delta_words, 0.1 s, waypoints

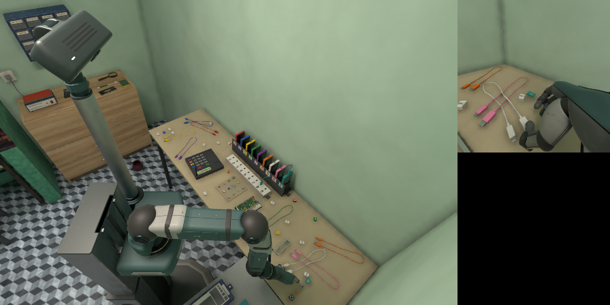R 301 1212 370, 39 81 43, 77 -4 -64, 18, tips 17 24 106, 17 70 108, 6 43 74. Base. Camera 1249, 1 73 69, 100 -1 0

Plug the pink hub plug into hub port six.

R right 12 away 10 tipnear 10 ccw 9 tipleft 3 close 1t500500500i499500500m500500500 B500500500
